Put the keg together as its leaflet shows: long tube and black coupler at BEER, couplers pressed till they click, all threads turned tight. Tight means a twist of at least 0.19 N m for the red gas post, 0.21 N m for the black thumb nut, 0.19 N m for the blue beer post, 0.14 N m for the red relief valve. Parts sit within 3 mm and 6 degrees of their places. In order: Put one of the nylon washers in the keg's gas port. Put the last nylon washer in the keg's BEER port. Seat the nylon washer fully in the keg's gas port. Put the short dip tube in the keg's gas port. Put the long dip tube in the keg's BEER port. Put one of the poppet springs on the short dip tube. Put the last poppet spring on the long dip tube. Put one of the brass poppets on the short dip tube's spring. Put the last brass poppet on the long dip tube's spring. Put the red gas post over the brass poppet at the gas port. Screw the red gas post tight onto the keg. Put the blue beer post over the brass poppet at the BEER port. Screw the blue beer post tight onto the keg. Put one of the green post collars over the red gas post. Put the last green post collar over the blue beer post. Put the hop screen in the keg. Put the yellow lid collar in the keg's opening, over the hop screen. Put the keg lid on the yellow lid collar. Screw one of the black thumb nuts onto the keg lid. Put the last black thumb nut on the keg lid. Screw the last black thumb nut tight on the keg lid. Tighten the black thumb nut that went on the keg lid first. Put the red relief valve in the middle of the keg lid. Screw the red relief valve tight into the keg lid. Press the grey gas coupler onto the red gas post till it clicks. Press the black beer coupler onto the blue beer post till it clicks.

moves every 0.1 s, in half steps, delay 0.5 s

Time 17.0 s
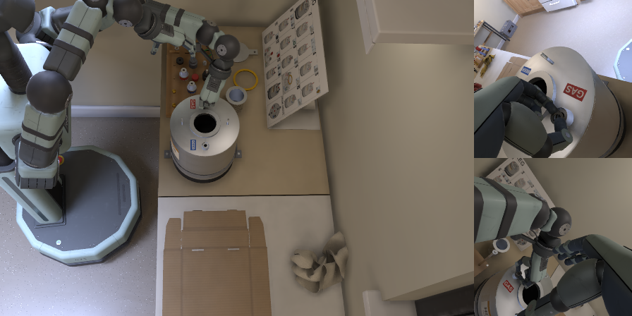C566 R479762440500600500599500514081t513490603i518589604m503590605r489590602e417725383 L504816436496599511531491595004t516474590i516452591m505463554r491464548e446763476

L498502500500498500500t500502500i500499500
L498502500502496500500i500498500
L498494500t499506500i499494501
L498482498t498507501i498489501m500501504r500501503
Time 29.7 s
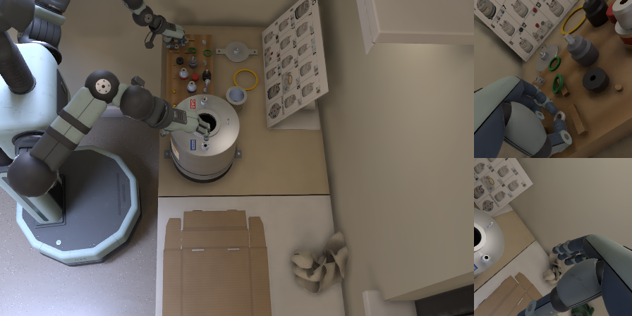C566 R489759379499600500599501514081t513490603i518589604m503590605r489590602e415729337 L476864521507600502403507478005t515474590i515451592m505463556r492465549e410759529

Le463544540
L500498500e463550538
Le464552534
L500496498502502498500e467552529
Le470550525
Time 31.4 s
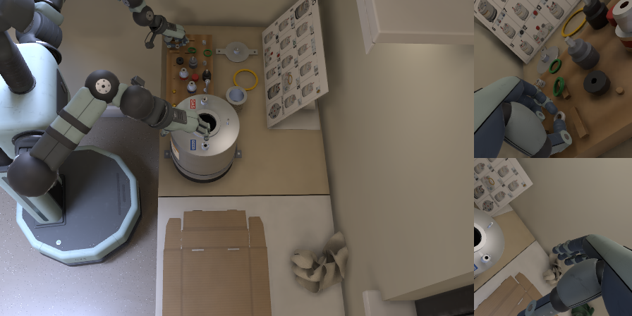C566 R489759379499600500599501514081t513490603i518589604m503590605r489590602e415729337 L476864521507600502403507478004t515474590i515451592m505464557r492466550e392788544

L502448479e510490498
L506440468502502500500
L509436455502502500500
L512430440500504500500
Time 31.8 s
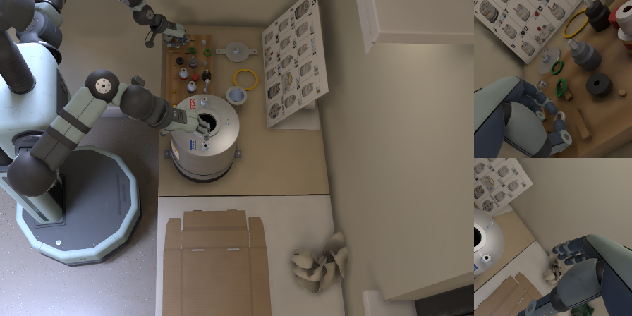C566 R489759379499600500599501514081t513490603i518589604m503590605r489590602e415729337 L476861521507600502403507478004t515474590i515451592m505464557r492466550e391789545

L512430428500504502500
L514432421
L517436415502504500500
L517440413
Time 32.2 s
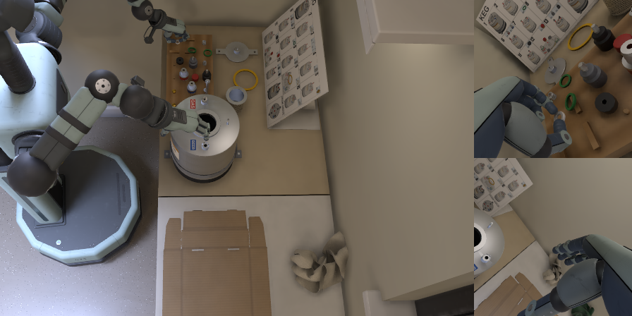C566 R489759379499600500599501514081t513490603i518589604m503590605r489590602e415729337 L477849515507600502402507479004t515474590i515451592m505464557r492466550e394785544

L516442411500504502500e554420438
L518442410500504502500e546414427
L518444410500504500500e544432428
L520450408500504500500e549456429
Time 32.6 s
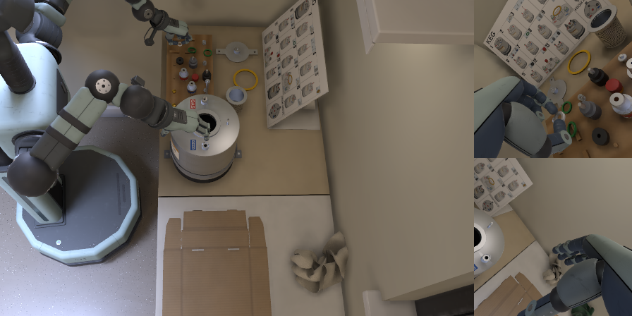C566 R489759379499600500599501514081t513490603i518589604m503590605r489590602e415729337 L480836502507600501402507481004t515474590i515451592m505464557r492466550e404776539

L521456404500506500500e548464425
L521462402e545468419
L520466400500504500500
L520472398500504500500
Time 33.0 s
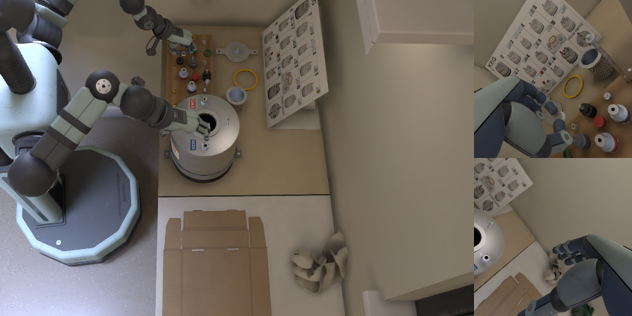C566 R489759379499600500599501514081t513490603i518589604m503590605r489590602e415729338 L485823482507600502401507485004t515474590i515451592m505464557r492466550e416760526

L522480397500504498500
L522486397500504498500
L522492397500506500500e530502406
L521496396e527510405
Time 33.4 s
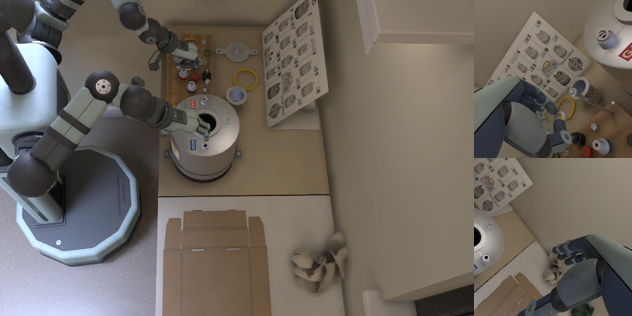C566 R489759379499600500599501514081t513490603i518589604m503590605r489590602e415729337 L490813462507600501401507488004t515474590i515451592m505464557r492466550e426751509

L521498396498504498500
L521500396498504498500
L521502402
L520502410500502500500
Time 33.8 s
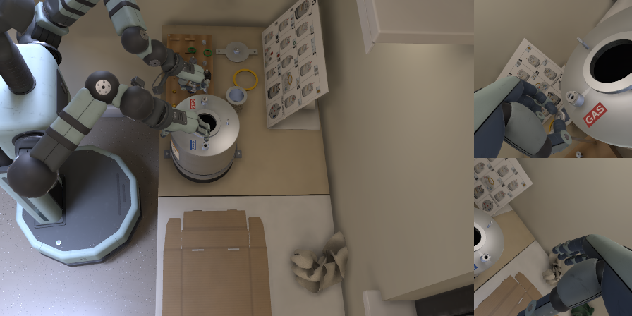C566 R489759379499600500599501514081t513490603i518589604m503590605r489590602e415729337 L496808436507600501401507492004t515474590i515451592m505464557r492466550e435746483

L516508429500502498500
L508520460500502498500e510536459
L503520483e515532485
hold
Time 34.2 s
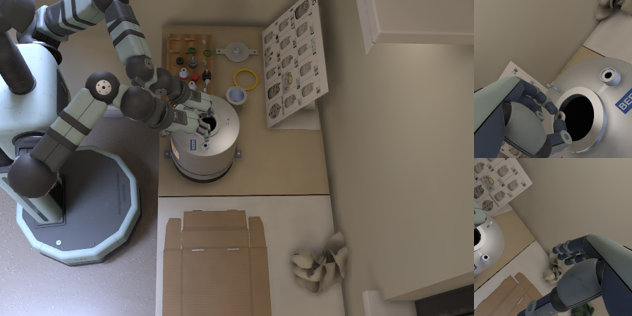C566 R489759378499600500599501514081t513490603i518589604m503590605r489590602e415729337 L501808415507600500400507494004t515474590i515451592m505464557r492466550e437748467

hold
hold
hold
hold
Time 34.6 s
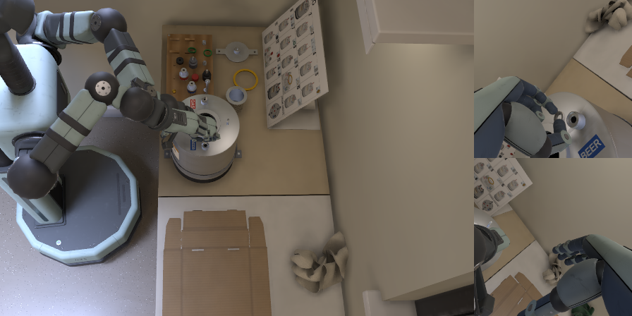C566 R489759378499600500599501514081t513490603i518589604m503590605r489590602e415729338 L504812399507600501400507496004t515474590i515451592m505464557r492466550e438756450

hold
hold
hold
hold
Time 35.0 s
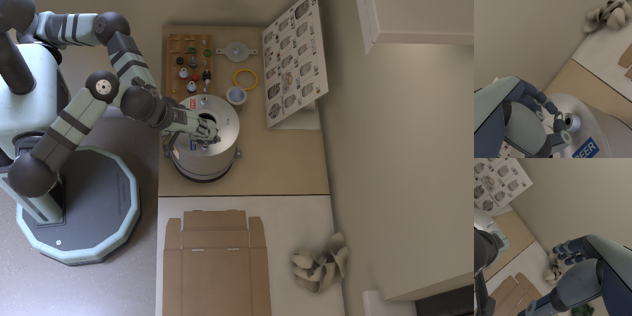C566 R489759378499600500599501514081t513490603i518589604m503590605r489590602e415729337 L505812399507600500400507496004t515474590i515451592m505464557r492466550e438756450

L495498505
hold
hold
hold
hold
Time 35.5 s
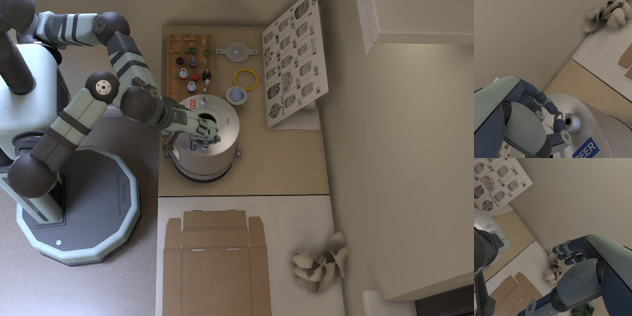C566 R489759378499600500599501514081t513490603i518589604m503590605r489590602e415729338 L505812399507600500400507496004t515474590i515451592m505464557r492466550e439756450

L498510502498500498500
L500518502494500499500
L500514502
L498508502
L498504502
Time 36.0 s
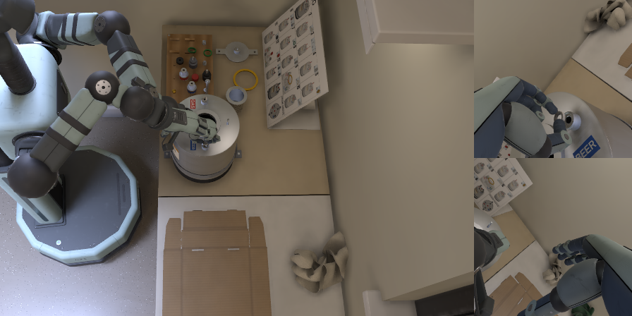C566 R489759378499600500599501514081t513490603i518589604m503590605r489590602e415729338 L505812400507600500400507496004t515474590i515451592m505464557r492466550e439755450

L498504500
hold
hold
hold
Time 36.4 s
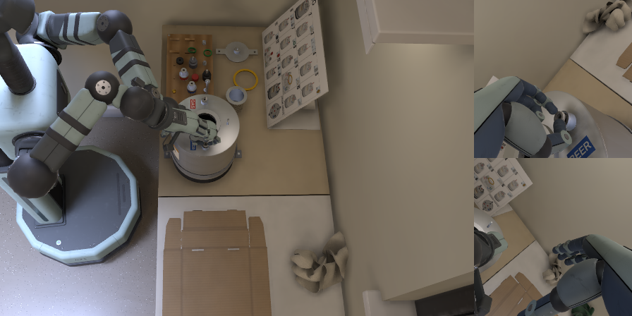C566 R489759379499600500599501514081t513490603i518589604m503590605r489590602e415729338 L505815399507600498400507496004t515474590i515451592m505464557r492466550e440757452

hold
Lt501498499i500502499r500500501
L496500503500498500500t500499500i500501500r500500501
Lt500501500i500499500r500500499
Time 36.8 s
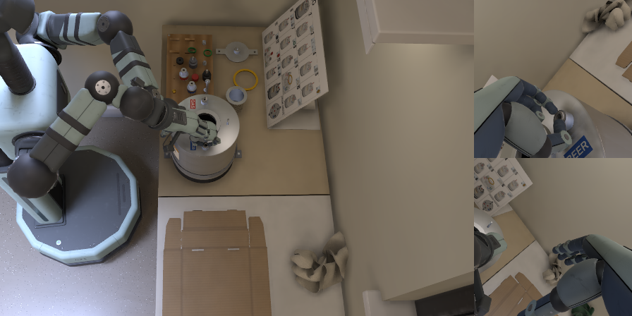C566 R489759378499600500599501514081t513490603i518589604m503590605r489590602e415729337 L505816399507600498400507496004t515474590i515451592m505464557r492466550e440757452

L498500502500498500500r500500499
Lt500502500i500498500
L496496503500498500500
L496486503t500504500i500497500
L498474500t499506500i499492500m500500502r500500502
L498468500t499504500m500500504r500500504
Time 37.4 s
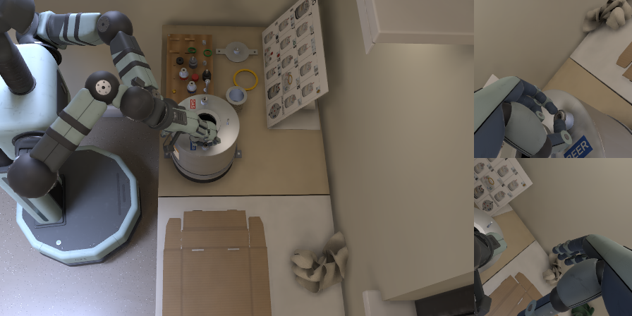C566 R489759378499600500599501514081t513490603i518589604m503590605r489590602e415729337 L505816399507600498400507495005t515474590i515451592m505464557r492466550e440757452

L496468501t500501501m500500504r500501504
L496478503m500500503r500500503
Lt500499500m500500502r500500502
hold
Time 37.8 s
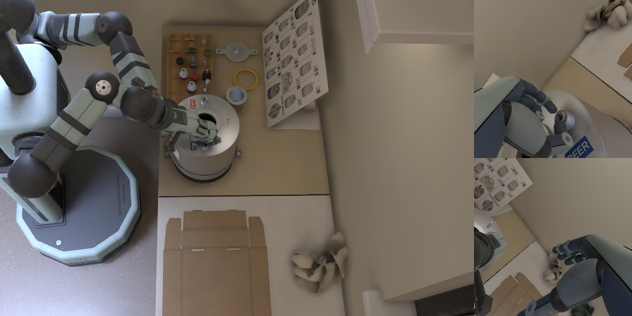C566 R489759378499600500599501514081t513490603i518589604m503590605r489590602e415729338 L505814400507600498400507493009t515477590i515448592m505464557r492466550e439756451

Lr500500501
L497498505502502498500
L496498521509520492500
L494496540516540489500
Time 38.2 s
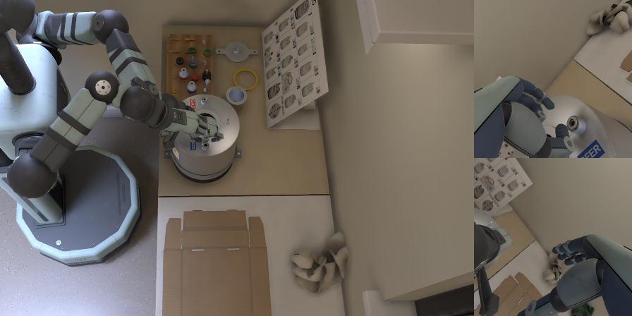C566 R489759378499600500599501514081t513490603i518589604m503590605r489590602e415729338 L505809399507600498400507494015t514480591i514442592m505464561r492466554e438754450

L494494550520552486500
L494496550521558483500
L493498544521560483500
L492496542523560483500
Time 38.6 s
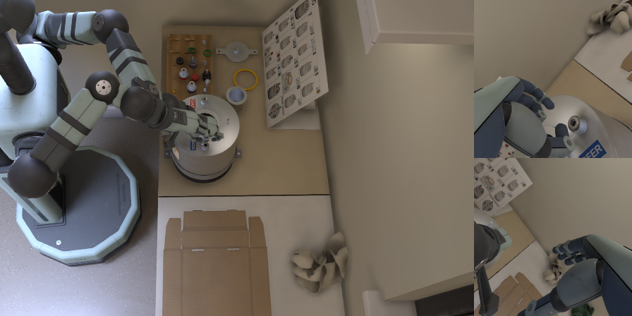C566 R489759378499600500599501514081t513490603i518589604m503590605r489590602e415729338 L505809400507600498400507494014t514479590i514441592m505464562r492466555e438754451

L494496540523558483500
L494496542523558483500
L494496542523560485500
L493496544523560485500
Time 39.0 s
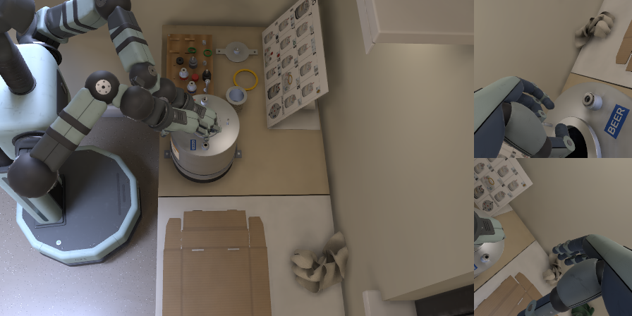C566 R489759379499600500599501514081t513490603i518589604m503590605r489590602e415729337 L505808410522597509409517537014t514479590i514441592m505464562r492466555e438749474

L493498546523560483500
L496498548523558483500
L496498552521556483500
L494502552520552486500e486520550
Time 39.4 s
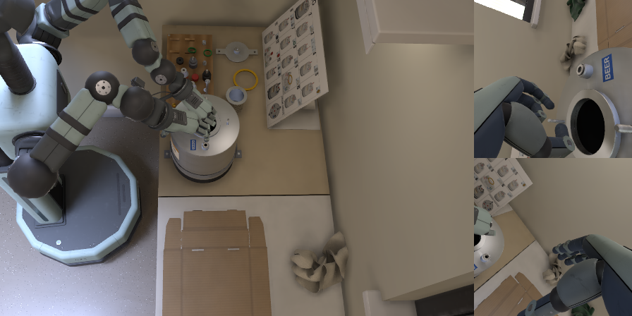C566 R489759378499600500599501514081t513490603i518589604m503590605r489590602e415729337 L505807419539591513436517575014t514479590i514441592m505464562r492466555e435749490

L496514540512532491500e493520534
L499522523504512497500
L498514509
L498504502
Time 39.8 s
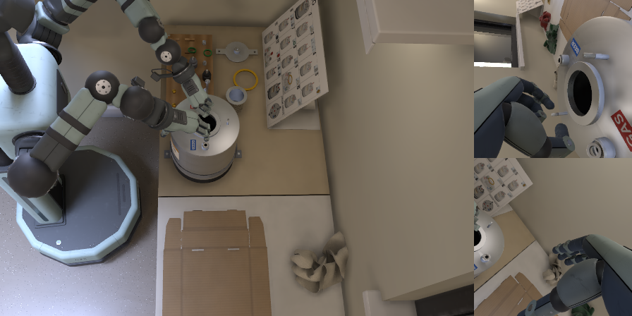C566 R489759379499600500599501514081t513490603i518589604m503590605r489590602e415729337 L505807428553585509471508595014t514479590i514441592m505464562r492466555e431750501

hold
hold
hold
hold
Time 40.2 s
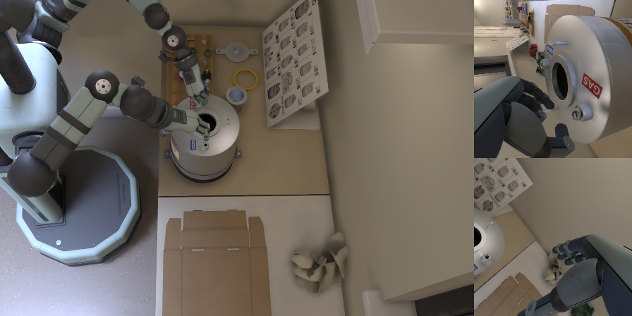C566 R489759379499600500599501514081t513490603i518589604m503590605r489590602e415729337 L504810437560580502496500600014t514479590i514441592m505464562r492466555e429754509

hold
hold
L498498498
hold
hold
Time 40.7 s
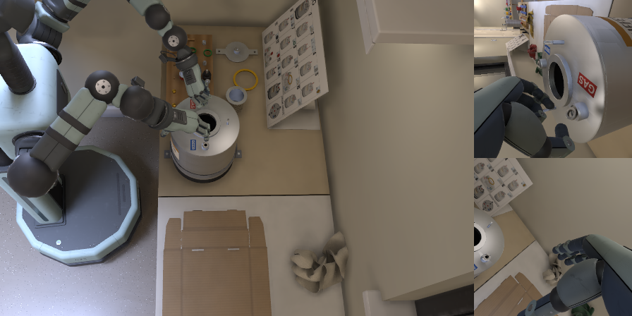C566 R489759379499600500599501514081t513490603i518589604m503590605r489590602e415729337 L505810437560580502496500600014t514479590i514441592m505464562r492466555e429754509

hold
L496508501506498489500
L495516503509498482500
L495516503509498482500
L495514503505498487500
L496512501503498493500
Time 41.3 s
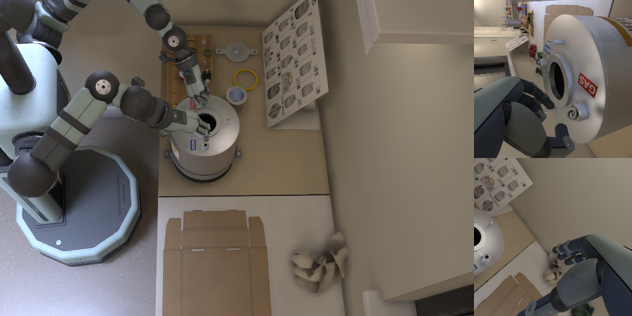C566 R489759379499600500599501514081t513490603i518589604m503590605r489590602e415729337 L505810437560580502496500600014t514479590i514441592m505464562r492466555e429754509

L498510500
hold
hold
hold
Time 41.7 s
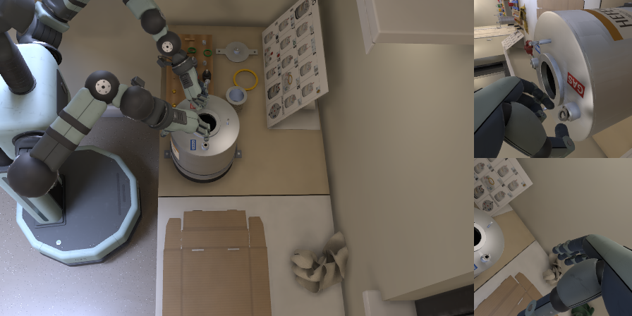C566 R489759379499600500599501514081t513490603i518589604m503590605r489590602e415729337 L504813437568573508494495600014t514479590i514441592m505464562r492466555e429754509

Lt500497500i500504500
L498500500502502500500t501495500i501505500
Li501505500
L498498500502502500500i500505500
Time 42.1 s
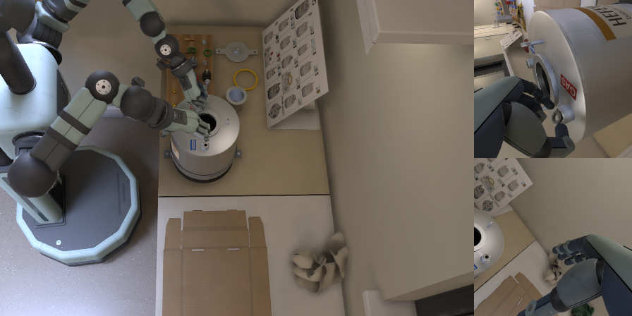C566 R489759379499600500599501514081t513490603i518589604m503590605r489590602e415729337 L504815437569572508493495600014t514479590i514441592m505464562r492466555e429754509

Li500505500
L498498500502502500500t499503500i500501499
Lt500500499i501503498m500500499r500500499
Lt500499499i501504498m500500497r500500497
L496500503502500500500t500497499i501505498
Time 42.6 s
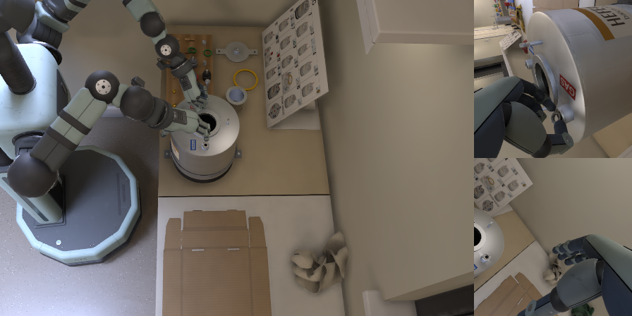C566 R489759379499600500599501514081t513490603i518589604m503590605r489590602e415729337 L504815437569572508495493600007t515475590i515447592m505464562r492466555e429754509

L496498503t500497499m500500497
L496496503498498500500i501505498m500500497r500500498
L499492504494496499500r500500498
L499486504496496499500t500499500m500500497r500500498
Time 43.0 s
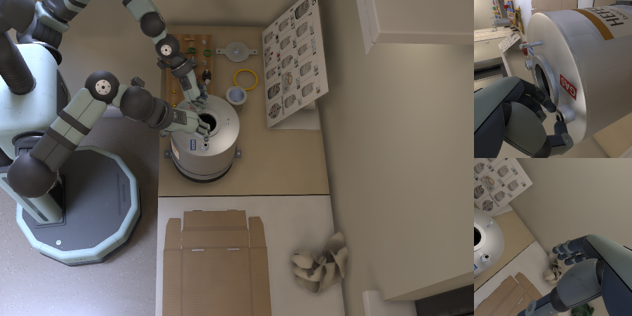C566 R489759378499600500599501514081t513490603i518589604m503590605r489590602e415729337 L504815437570571508496493600007t515475590i515448592m505464561r492466554e429754508

L498484500t500498500i500503500r500500498
L498484498i500502500m500499498r500499498
L498486498t500499502i500500502m500500507r500500505
Lt500496501i500503501
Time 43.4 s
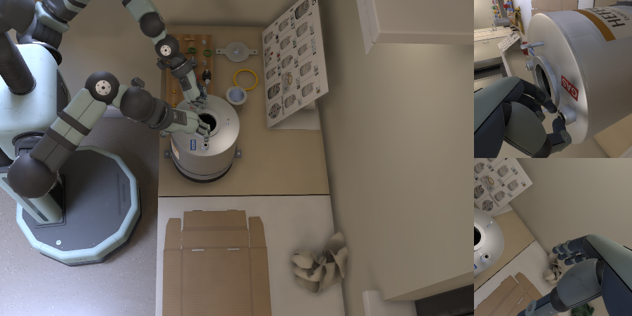C566 R489759378499600500599501514081t513490603i518589604m503590605r489590602e415729337 L504814437570571509494494600003t515473589i516452590m505464557r492466551e429754509

Lt500496501i500503501
Lt500495500i500504500r500500502
Lt500496500
Lt500496500
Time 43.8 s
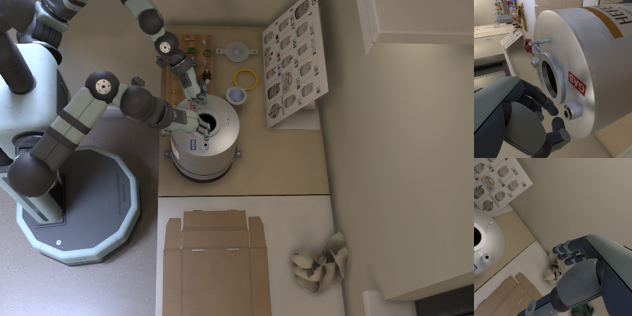C566 R489759379499600500599501514081t513490603i518589604m503590605r489590602e415729337 L504812437570571509493494600000t515471589i516454590m505463555r492466549e428753509

Lt500500499
L496498501502502500500t500498498i501504498m500500498r500500499
Lr500500498
L498498500m500500497r500500497
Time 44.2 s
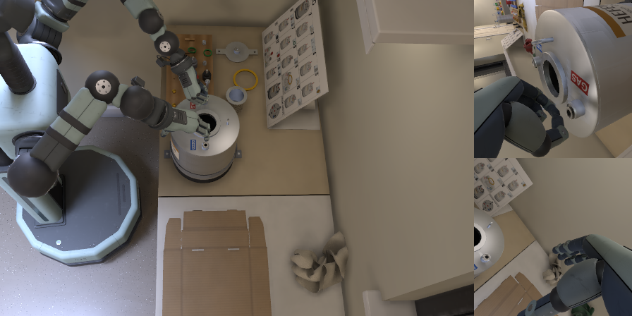C566 R489759379499600500599501514081t513490603i518589604m503590605r489590602e415729337 L504811437570571509493494600000t515467591i516457592m505464562r492466555e428752509

hold
Lm500500498r500500498
Lm500500498r500499498
Lr500499499
L498500500500500502500
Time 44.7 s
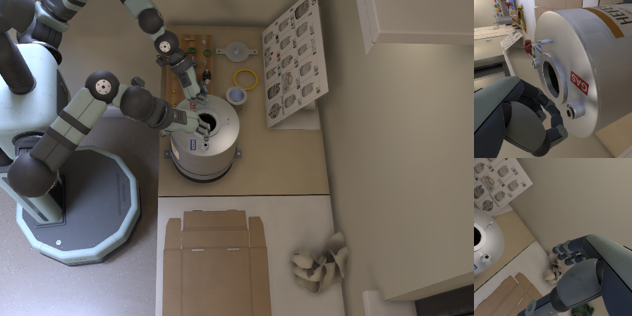C566 R489759379499600500599501514081t513490603i518589604m503590605r489590602e415729337 L504811437570571509494493600000t514467590i516458592m505464560r492466553e428752508

L498498500497496507500t500501500i499499499m500500501r500500501
L500498500495488513500t500507500i499491500m500500503r500501503
L500498500492482520500t500510501i498487500m500500504r500501504
L500498502489480525500i498488500m500500504
L500498502487478525500t500506500i499493500m500500502r500500502
L500498502489478525500t500502500i500498500e514508489
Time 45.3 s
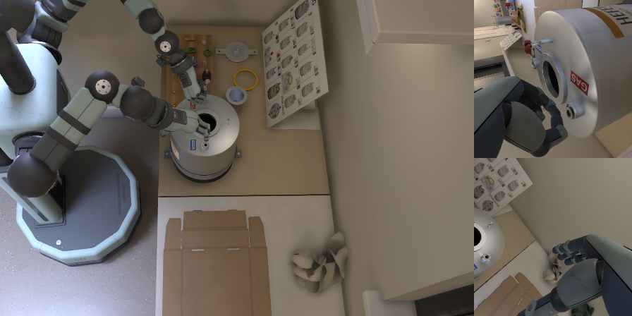C566 R489759379499600500599501514081t513490603i518589604m503590605r489590602e415729337 L504811437569572509494494600000t514467590i516458592m505464557r492465551e428752508

L500498502489478527500
L502498502489478527500
L502498502489478527500
L500498502487478527500
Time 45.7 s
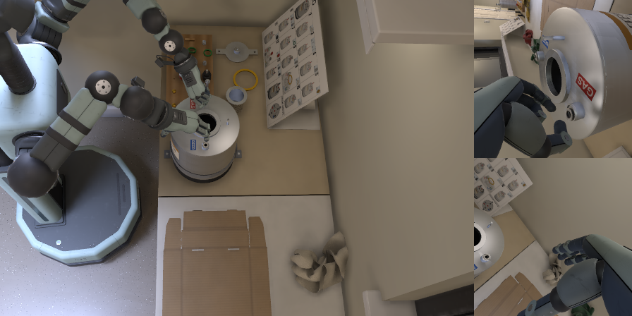C566 R489759379499600500599501514081t513490603i518589604m503590605r489590602e415729337 L504811437555583511482499598009t514476591i515445591m506464562r492466555e429752506

L500498502487478525500
L500500502489476525500
L500498502489478527500
L500498502489480525500
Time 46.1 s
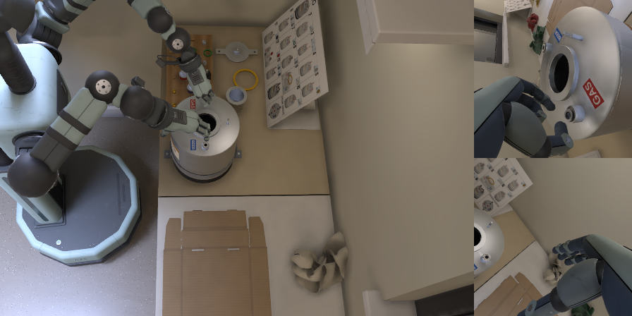C566 R489759379499600500599501514081t513490603i518589604m503590605r489590602e415729337 L504811438533594510463502593010t514477591i515444591m506464562r492466555e432753503

L500498500490482520500
L498500500493486516500
hold
hold
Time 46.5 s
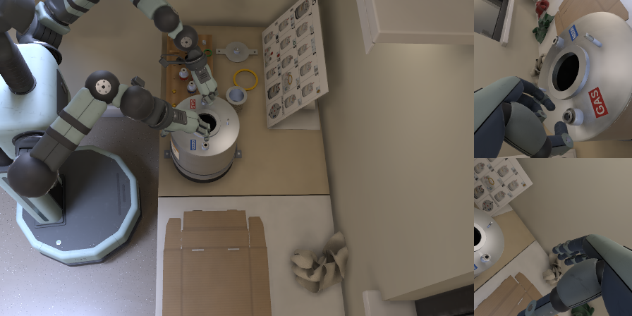C566 R489759379499600500599501514081t513490603i518589604m503590605r489590602e415729337 L504812438512599505447502585010t514477591i515444591m506464562r492466555e434754501

hold
hold
hold
L498502500500514500500
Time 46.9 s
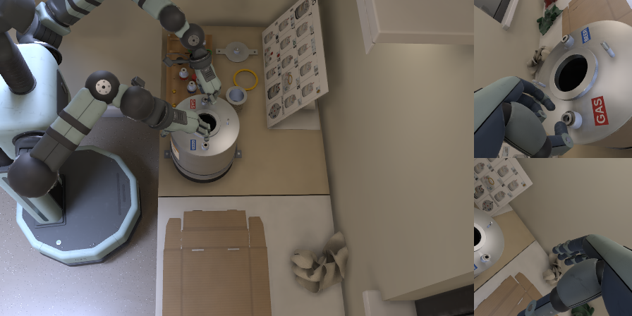C566 R489759379499600500599501514081t513490603i518589604m503590605r489590602e415729337 L504812438500600500439500580010t514477591i515444591m506464562r492466555e435755500

L498506500500528500500
L498508498500534500500
L498508498500536500500
L498506500500532500500
L498506500500526500500
L496506501500516500500
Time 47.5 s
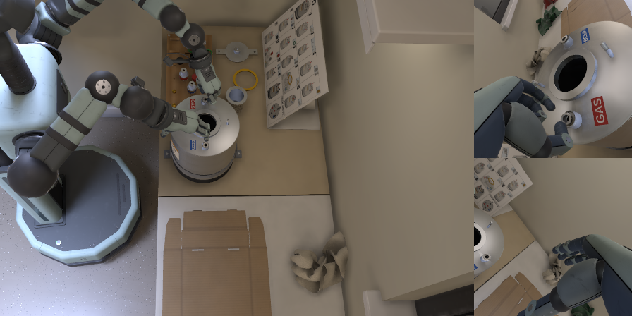C566 R489759379499600500599501514081t513490603i518589604m503590605r489590602e415729337 L504812438500600500445500584010t514477591i515444591m506464562r492466555e436756499

L496506501
L498506500
L498506500
hold
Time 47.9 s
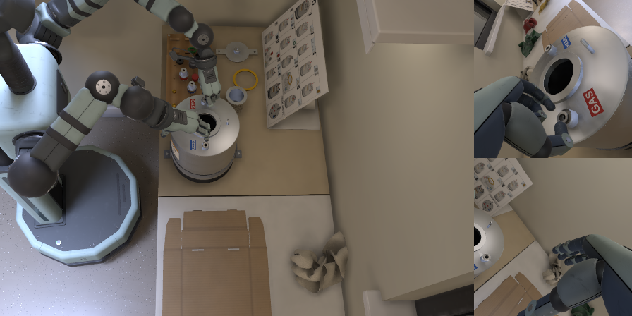C566 R489759379499600500599501514081t513490603i518589604m503590605r489590602e415729337 L504814437500600500465500594010t514477591i515444591m506464562r492466555e438757497

hold
hold
L496500501t500496500i500503500
L496502501500502500500t500495500i500505500
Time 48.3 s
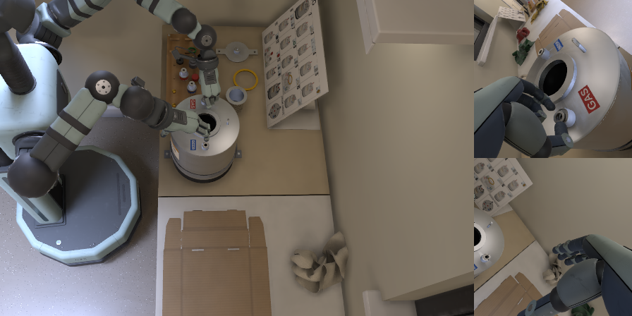C566 R489759379499600500599501514081t513490603i518589604m503590605r489590602e415729337 L504816437500600500472500596010t514477591i515444591m506464562r492466555e439758496

hold
L498500500500502500500t500501499i500501500
L498500500500502500500t500499498i500502498r500500499
L498500500500502500500t501497498i501504498m500500497r500500497
L496500501500502500500
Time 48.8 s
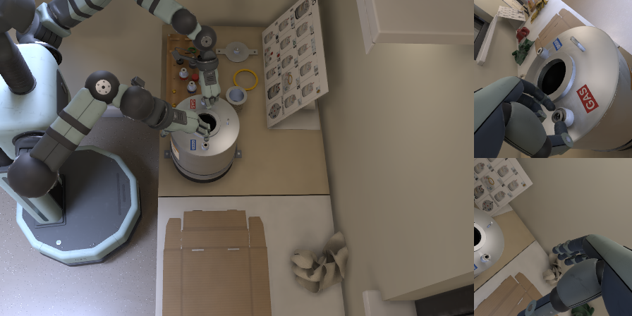C566 R489759379499600500599501514081t513490603i518589604m503590605r489590602e415729337 L504816437500600500472500596008t514475591i515446591m506464562r492466555e439758496

L496498501500502500500
L496500501500502500500m500500497r500500498
L496500501500502500500r500500498
L496500501500502500500m500500497r500500498
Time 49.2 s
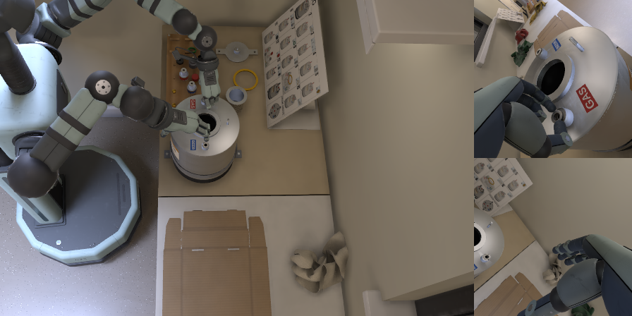C566 R489759379499600500599501514081t513490603i518589604m503590605r489590602e415729337 L504816437500600500473500596008t514475590i515447591m506464562r492466555e439758496

hold
Lm500500498r500499498
hold
Lt500497499
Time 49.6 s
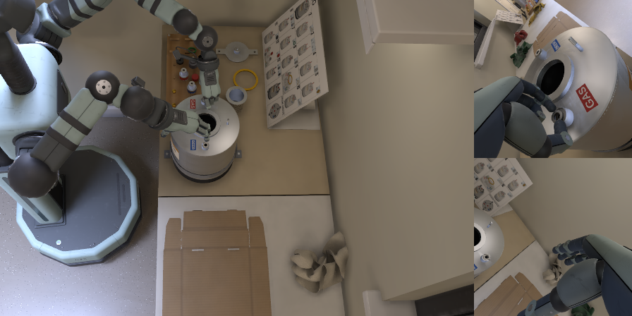C566 R489759379499600500599501514081t513490603i518589604m503590605r489590602e415729337 L504816437500600500475500597007t515475590i515447592m506464558r492466552e439758496

Lt500499500i500501500r500501501
L496500501500498500500t500501500i500499500m500500501
hold
L498498500500498500500t500502500i500499500
Lt500501500i500499500
L498496500i500498500m500500501r500500501
Lm500500504r500500503
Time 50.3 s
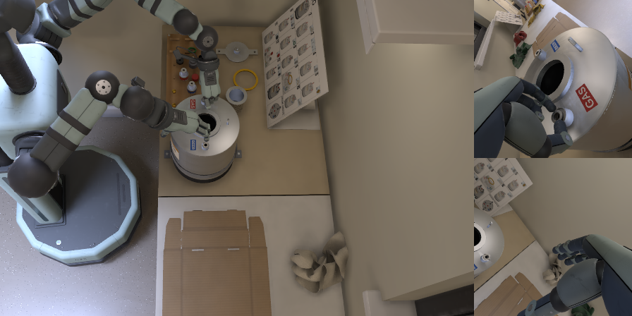C566 R489759379499600500599501514081t513490603i518589604m503590605r489590602e415729337 L504816437500600500476500597007t514475590i515447592m506464555r492465549e439758495

Lm500500505r500500504
L498498502500498500500
Lm500500503r500500502
L498498500
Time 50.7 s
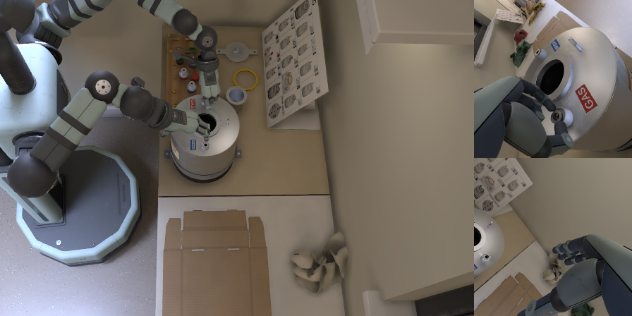C566 R489759379499600500599501514081t513490603i518589604m503590605r489590602e415729337 L504816437500600500474500597010t514477590i515446592m506464556r492466550e439758496

Lt500498500i500502500r500500501
L496498501500502498500t500495500i500505500
hold
L498498500500502500500i500505500
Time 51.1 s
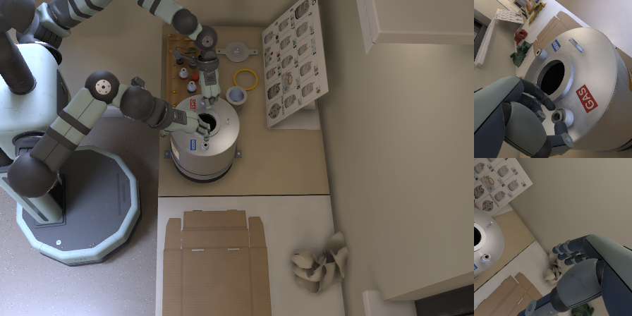C566 R489759379499600500599501514081t513490603i518589604m503590605r489590602e415729337 L504816437500600500473500596010t514476590i515444592m506464561r492466554e439758496

L498500500i500500499
L498500500500502500500t500503500i500501500
Lt500500499i500503499m500500499r500500499
L496500501500502500500i501505499m500500497r500500498
Li500503499
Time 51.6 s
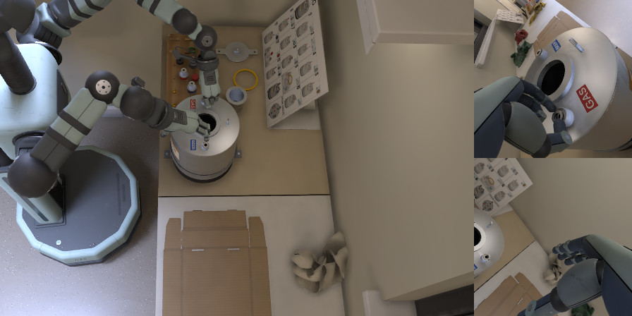C566 R489759379499600500599501514081t513490603i518589604m503590605r489590602e415729337 L504816437500600500474500597005t514473590i515447592m506464562r492466555e439758496

L498500500500502500500t500498499i500503499m500500497r500500498
L498500502500504500500r500500498
Lm500499498
Lr500499498
